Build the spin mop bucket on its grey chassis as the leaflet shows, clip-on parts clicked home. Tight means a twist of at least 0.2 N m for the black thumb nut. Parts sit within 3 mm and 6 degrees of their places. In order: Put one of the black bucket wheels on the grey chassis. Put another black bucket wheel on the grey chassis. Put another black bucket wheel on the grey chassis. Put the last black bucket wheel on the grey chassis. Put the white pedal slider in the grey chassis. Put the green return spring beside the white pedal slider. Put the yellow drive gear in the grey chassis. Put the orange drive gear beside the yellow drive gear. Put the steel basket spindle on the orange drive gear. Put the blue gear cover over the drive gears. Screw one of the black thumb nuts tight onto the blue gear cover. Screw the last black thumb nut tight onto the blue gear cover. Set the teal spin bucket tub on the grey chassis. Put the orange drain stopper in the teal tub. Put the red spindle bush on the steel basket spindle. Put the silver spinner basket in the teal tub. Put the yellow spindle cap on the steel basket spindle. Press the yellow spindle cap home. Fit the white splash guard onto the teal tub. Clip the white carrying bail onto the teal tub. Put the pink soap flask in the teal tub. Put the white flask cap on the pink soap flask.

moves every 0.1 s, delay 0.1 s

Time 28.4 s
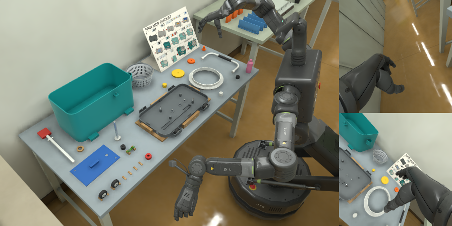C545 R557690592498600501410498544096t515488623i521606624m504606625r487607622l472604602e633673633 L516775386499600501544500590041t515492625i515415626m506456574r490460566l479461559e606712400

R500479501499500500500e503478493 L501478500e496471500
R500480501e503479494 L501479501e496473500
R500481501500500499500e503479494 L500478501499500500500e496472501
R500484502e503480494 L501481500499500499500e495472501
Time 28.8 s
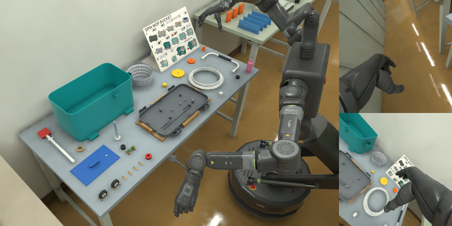C545 R556681592499600500410499544096t515488623i521606624m504606625r487607622l472604602e635664631 L516766387499600501544500590041t515492625i515415626m506456574r490460566l479461559e605700399

R499490502e502485496 L501487500e495478502
R499497502499500500500e499495498 L501495501e495489501
hold
L501499501
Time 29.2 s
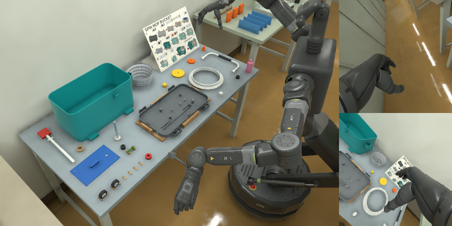C545 R556679593500600500410500544096t515488623i521606624m504606625r487607622l472604602e636658629 L516762387500600500543500590041t515492625i515415626m506456574r490460566l479461559e603691400

L501497501500500500500
hold
hold
hold
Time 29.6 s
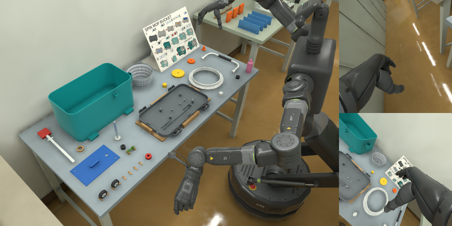C545 R555679593500600500410500544096t515488623i521606624m504606625r487607622l472604602e635659630 L516762387500600500543500590041t515492625i515415626m506456574r490460566l479461559e603691400

L501498500 B503504496
B511512486
B523524473
B533534462
